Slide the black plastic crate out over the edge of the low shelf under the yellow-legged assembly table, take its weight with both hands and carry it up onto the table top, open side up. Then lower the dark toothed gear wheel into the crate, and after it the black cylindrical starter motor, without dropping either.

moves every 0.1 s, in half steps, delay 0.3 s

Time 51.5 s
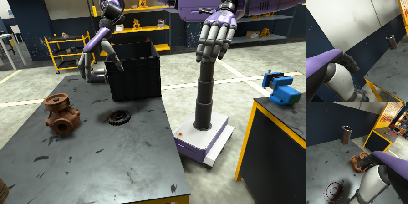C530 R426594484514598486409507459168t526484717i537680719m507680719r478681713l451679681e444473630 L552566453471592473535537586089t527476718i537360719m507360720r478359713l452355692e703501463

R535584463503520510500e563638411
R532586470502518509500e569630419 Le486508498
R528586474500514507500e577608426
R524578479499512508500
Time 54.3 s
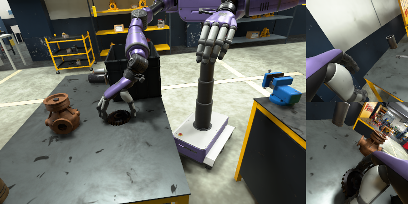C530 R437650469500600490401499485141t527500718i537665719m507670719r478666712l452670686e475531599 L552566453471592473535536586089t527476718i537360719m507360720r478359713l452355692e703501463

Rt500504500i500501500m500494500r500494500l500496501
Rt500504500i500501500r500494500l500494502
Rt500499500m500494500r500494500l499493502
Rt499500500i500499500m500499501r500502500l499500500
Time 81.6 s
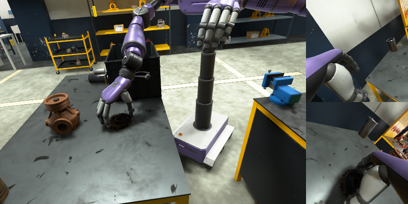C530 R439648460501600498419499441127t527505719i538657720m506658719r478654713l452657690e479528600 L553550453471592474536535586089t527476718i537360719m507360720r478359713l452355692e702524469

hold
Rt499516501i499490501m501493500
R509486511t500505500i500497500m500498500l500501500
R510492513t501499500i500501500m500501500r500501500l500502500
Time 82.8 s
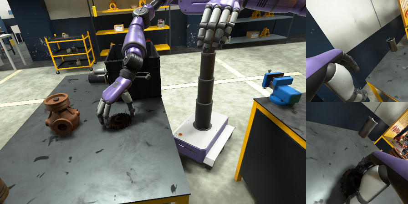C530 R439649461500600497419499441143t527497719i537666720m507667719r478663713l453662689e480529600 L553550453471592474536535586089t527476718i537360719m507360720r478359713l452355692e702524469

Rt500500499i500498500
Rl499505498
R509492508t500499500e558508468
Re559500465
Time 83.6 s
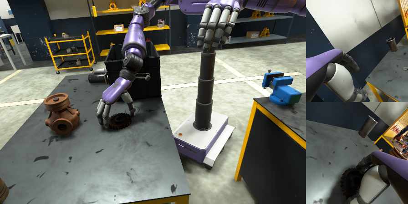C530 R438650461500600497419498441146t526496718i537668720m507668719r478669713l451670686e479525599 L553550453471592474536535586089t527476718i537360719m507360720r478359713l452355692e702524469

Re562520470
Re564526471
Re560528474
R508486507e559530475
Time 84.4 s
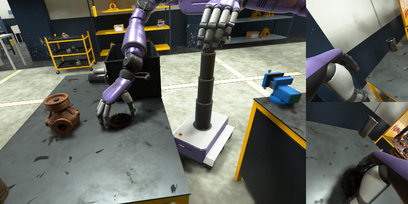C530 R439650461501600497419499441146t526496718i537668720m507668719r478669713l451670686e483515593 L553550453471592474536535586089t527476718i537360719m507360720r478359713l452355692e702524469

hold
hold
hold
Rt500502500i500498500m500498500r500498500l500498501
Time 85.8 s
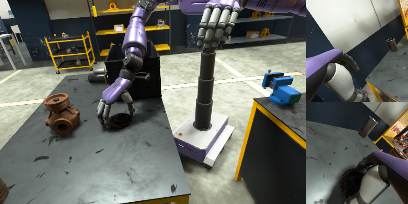C530 R439650461501600497419499441131t527505718i537662719m507662719r478657713l452656691e484515593 L553550453471592474536535586089t527476718i537360719m507360720r478359713l452355692e702524469

Rt501536499i499479501m500488499l500501500
hold
R512488506500496500500t501535498i499478500m500487499r500498500l500498501
R518488501500492500500
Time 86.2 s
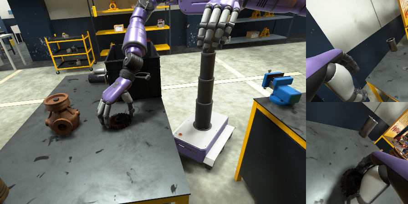C530 R439650461501600497419499441127t527507718i537660720m507661719r478656713l451660690e484514593 L553550453471592474536535586089t527476718i537360719m507360720r478359713l452355692e702524469

R532488493498484501500m501487499
R548488483497476500500r500495500
R563488477499470498500e538568501
R573488474499466498500t505535499e540574502
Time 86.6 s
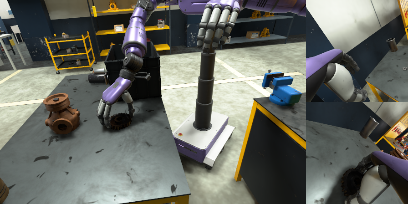C530 R441650460500600498422499437126t525508718i536660719m506661719r478655713l451658691e484515593 L552550453471592474536535586089t527476718i537360719m507360720r478359713l452355692e702524469

R574488481497464500500e532570503
R572488485496462498500e531566504
R571488488496462495500e537564502
R571488491496464495500r500498500e541562501
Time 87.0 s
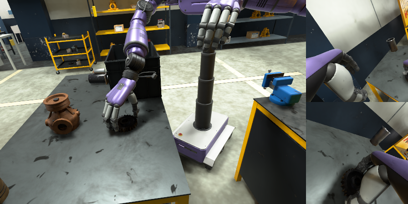C530 R452650453500600499440499420126t526507718i537659719m506660719r478654713l451658691e483520595 L553550453471592474536535586089t527476718i537360719m507360720r478359713l452355692e702524469

R576488494496464495500e543560500
R576488500498462497500r500499500e549552495
R572488505498464497500
R570488509496464495500
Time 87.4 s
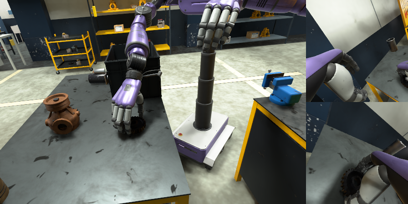C530 R465650449501600499464499407126t527507718i537659719m506660719r478654713l451658691e483528598 L552550453471592474536535586089t527476718i537360719m507360720r478359713l452355692e702524469

R567488512496464495500
R564486511498466497500r501497500
R557486515498472497500
R549486515498478497500
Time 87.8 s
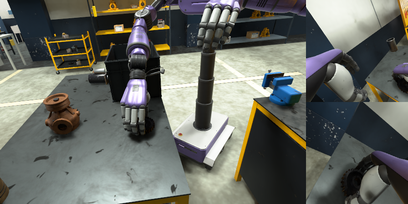C530 R478650449502600499495499400126t525507718i537659719m506660719r477654713l451658691e483532600 L552550453471592474536535586089t527476718i537360719m507360720r478359713l452355692e702524469

R531486514498486497500
R519486511
hold
hold
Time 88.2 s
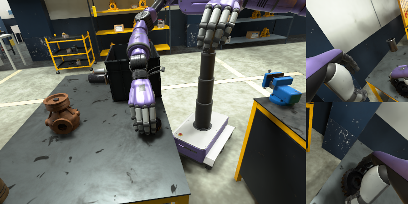C530 R485650450503600499510499401126t525507718i537659719m506660719r478654713l451658691e484535600 L553550453471592474536535586089t527476718i537360719m507360720r478359713l452355692e702524469

hold
hold
Re542492470
hold
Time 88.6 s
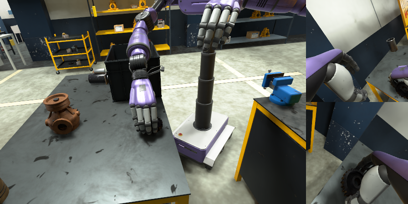C530 R485650450503600499510499401126t525507718i537659719m506660719r478654713l451658691e484535600 L553550453471592474536535586089t527476718i537360719m507360720r478359713l452355692e702524469

R509486508t505536499r500497500e541488468
Re541488468
hold
Re545502473
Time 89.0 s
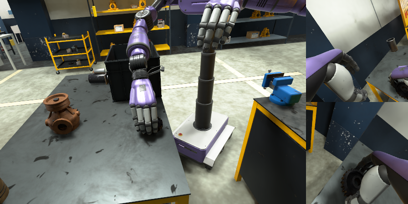C530 R486650450503600499510499401126t525507718i537659719m506661719r478654713l451658691e484531599 L553550453471592474536535586089t527476718i537360719m507360720r478359713l452355692e702524469

R510486507
Re549506472
Rt506536499i498480501m502488500
Re549512475
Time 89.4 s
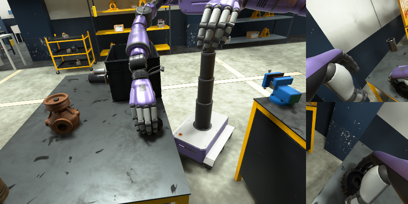C530 R486650450504600500510499401126t525507718i537659719m506660719r478654713l451658691e484525596 L553550453471592474536535586089t527476718i537360719m507360720r478359713l452355692e702524469

hold
R511486504e553520477
R511486504498502501500e556522477
Re554528481
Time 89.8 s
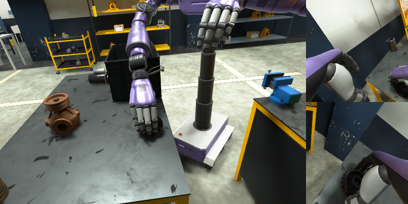C530 R486650450504600499510499401126t527507718i537659720m506660719r478654713l451658691e485520594 L553550453471592474536535586089t527476718i537360719m507360720r478359713l452355692e702524469

R511488504e553534484
Re553536484
hold
R512490506e550542487
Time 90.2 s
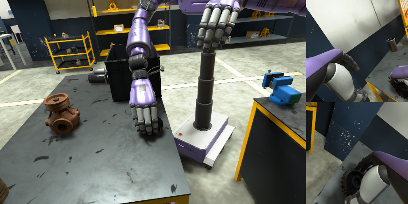C530 R486650450504600499510499401126t527507718i537659720m506660719r478654713l451658691e487516591 L553550453471592474536535586089t527476718i537360719m507360720r478359713l452355692e702524469

R513492507t503536498m502488499r500499500e552542485
R515494509e549546488
Re544552491
Rm502487499r500497500
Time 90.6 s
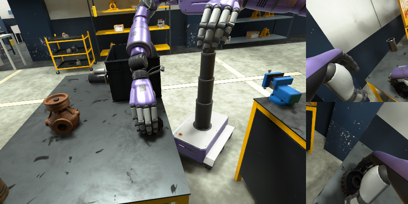C530 R486650450504600499510499401126t527507718i537659720m506660719r478654713l451658691e490513589 L553550453471592474536535586089t527476718i537360719m507360720r478359713l452355692e702523469

hold
R510494507
hold
R510494507500500500500
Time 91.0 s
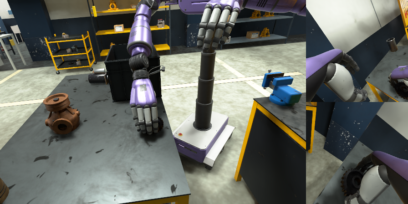C530 R486650451503600499510499400126t527508718i537659720m506661719r478654713l451658691e491511588 L553550453471592474536535586089t527476718i537360719m507360720r478359713l452355692e702523469

R517494509500494500500
R527494515499486498500
R540492522499476498500i498479500r500499500e520574513
R549492531499468498500e518580514
R551492537499462498500e525582513
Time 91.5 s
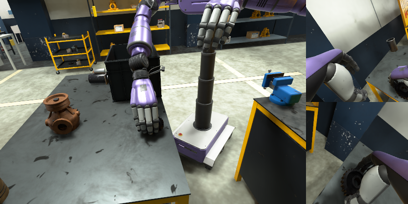C530 R488650451503600499515499401126t527508718i537659720m506661719r477654713l451658691e491513589 L553550453471592474536535586089t527476718i537360719m507360720r478359713l452355692e702523469

R550492542499462498500t503535498r501497500e526584511
R548490546500462497500e535580509
R549490553501462494500e541574501
R544490557501460494500e549568498
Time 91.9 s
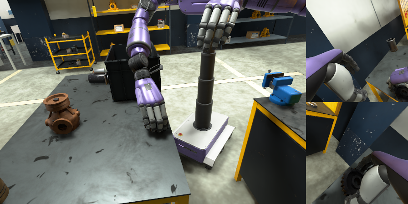C530 R496650456502600500544499410126t528508718i537660719m506661719r478654713l451658691e485518593 L553550453471592474536535586089t527476718i537360719m507360720r478359713l452355692e702524469

R552490561502458493500t500535498r500498500e560562492
R553490565504458495500e563556487
R551488567502458496500e562548485
R552490571502458493500r501496500
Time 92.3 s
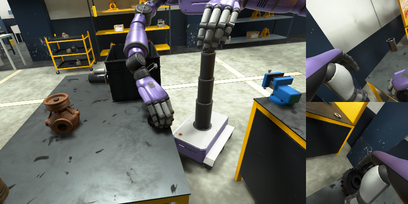C530 R499650465502600500567499426126t527508718i537660719m506661719r478654713l451658691e483525597 L553550453471592475536535586089t527476718i537360719m507360720r478359713l452355692e702524469

R556488573504458495500
R560488568504460495500
R559488558504464495500t502527500i498482501m502489500
R561488544504474495500t500510500i499493500m501495500r500498500
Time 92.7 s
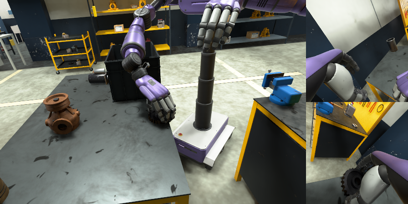C530 R498650476502600500584499446126t526509718i537660719m506662719r478655713l452658691e480530600 L553550453471592474536535586089t527476718i537360719m507360720r478359713l452355692e702524469

Rt500499500i500501500m500501500r500501500l500501500
Rt501499500i500503500m500502500r500502500l500502499
Rt501499500i500505500m500504500r500504500l500503499
Rt500499500i500505500m500505500r500505500l499506498
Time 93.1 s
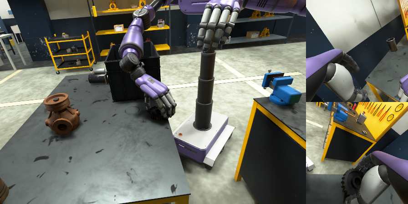C530 R499650481503600501589498455128t524506717i536659719m506662719r478655713l452658691e480530601 L552550453471592474536535586089t527476718i537360719m507360720r478359713l452355692e702524469

Rt501490500i500510500m500511500r500515500l499516493
Rt502491501i500507500m500507500
R530488510500496500500t502492501m500503500
Rt501498500l499507497
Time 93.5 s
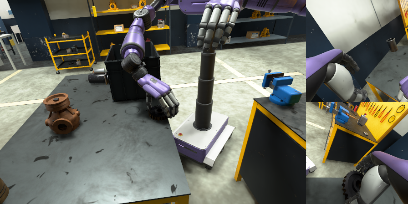C530 R502650481504600502590498456149t525495717i537670719m506671720r478667713l452665688e481531600 L553550453471592474536535586089t527476718i537360719m507360720r478359713l452355692e702524469

Rt500502500
hold
hold
hold
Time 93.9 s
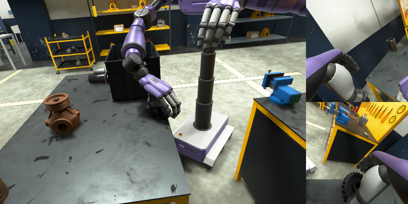C530 R503649481504600503590498457153t527492718i537671719m506672719r478672713l452671685e482530600 L553550453471592474536535586089t527476718i537360719m507360720r478359713l452355692e702524469

hold
Rt500501500
R519490511
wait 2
R515494506498496504500t499497500i500504500m501503500r501504500l500503498
R508498501496496511500t500494500i500503501m501508500r501509500l500507497
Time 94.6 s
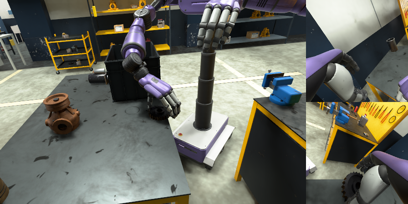C530 R503649481504600503590498456153t527492718i537671719m506672719r478672713l451672685e481530600 L553550453471592474536535586089t527476718i537360719m507360720r478359713l452355692e702524469

R506502498495498516500t500492499
R491506492493500520500t500496500i500504500r500504500l499506497
R490504487495498519500
R499506486497496520500
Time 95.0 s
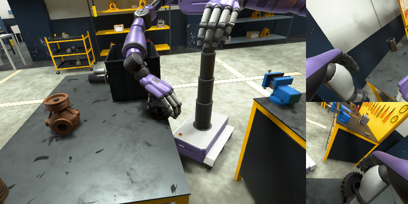C530 R502651479495600501590505457165t526485717i537675720m507679720r479680713l452677682e481529600 L553550453471592474536535586089t527476718i537360719m507360720r478359713l452355692e702524469

R505504486498496517500
R507502492497496515500e582524465
R513496500497498510500e567526476
R522496509e563522477
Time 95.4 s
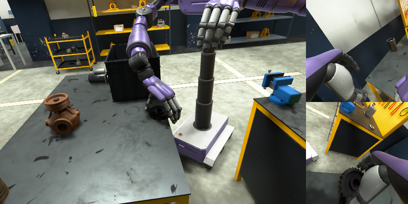C530 R500654475483599500590515460168t526484717i537679719m507679719r478680713l451678682e487528595 L553550453471592474536535586089t527476718i537360719m507360720r478359713l452355692e702524469

R525494509t501503501e559520475
R530492507498500501500e562518475
R532494508500500500500t503508503e565514473
R527492509t502510503i500498500m500498500r500498500l500499501e565514470
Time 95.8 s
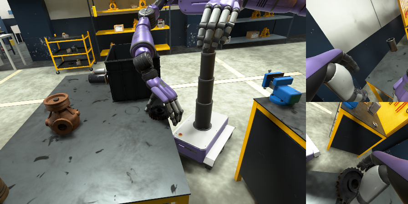C530 R503654474480598499590518460168t525479715i537679719m507679719r478680713l451678682e490530595 L552550453471592474536535586089t527476718i537360719m507360720r478359713l452355692e702524469

R512488516502500499500t502516505i500499500m500499500r500496500l500497502e560514474
R502488529506500498500t501525506i500495501m500496500r500496500e556512475
R494490532508500497500t502533507i500490503m500494501
R503488530506498495500t503536506i499485504m500492501
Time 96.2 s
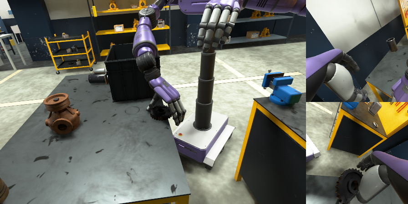C530 R505654475480598501590519461168t524483716i537677720m507678719r478677713l451676683e490529594 L553550453471592474536535586089t527476718i537360719m507360720r478359713l452355692e702524469

R517490525t503528504
Rt504518503i500494501r500499500
Rt504515502i500492502
Rt503515501l500501500
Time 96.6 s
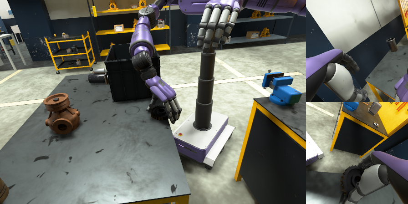C530 R501653478481598505590519462139t523505721i536670722m507670720r478676713l452673684e489529594 L552550453471592474536535586089t527476718i537360719m507360720r478359713l452355692e702524469

R511490511498498501500t501512500r500498500
Rt500511500i500492501m500499499
Rr500498500l500499500
Rt500511500i500490501m500498500r500497500l500498501
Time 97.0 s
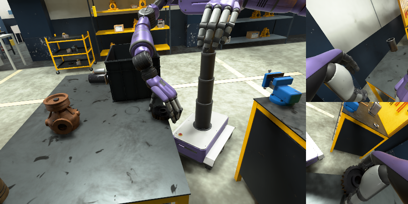C530 R502653479482598505591519462136t525507721i536670722m507670720r478674713l452673684e489529595 L553550453471592474536535586089t527476718i537360719m507360720r478359713l452355692e702524469

Rt500512500m500498500
Rm500497500r500497500l500497502
Rt500505500i500497500m500500499r499500500l500499500
Rt500499500i500501500m500502500r500502500l500501499
